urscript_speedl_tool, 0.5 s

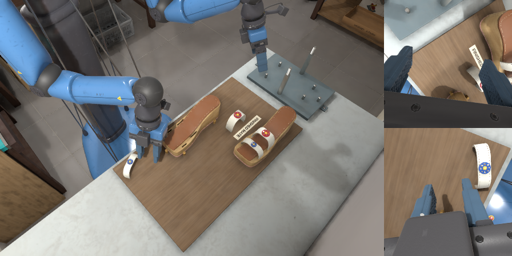R -125 713 339, -9 95 -31, -96 0 28, 39. L 225 618 646, 30 94 -16, 3 -18 -98, 94. Camera 809, 0 85 52, 100 -1 0

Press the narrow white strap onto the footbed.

speedl(in_tool([0.005, 0.037, -0.014, -0.02, 0.00, 0.04]), a=5) # right
rq_move(149) # right
speedl(in_tool([0.000, 0.000, 0.000, 0.00, 0.00, 0.00]), a=5) # left
rq_move(0) # left
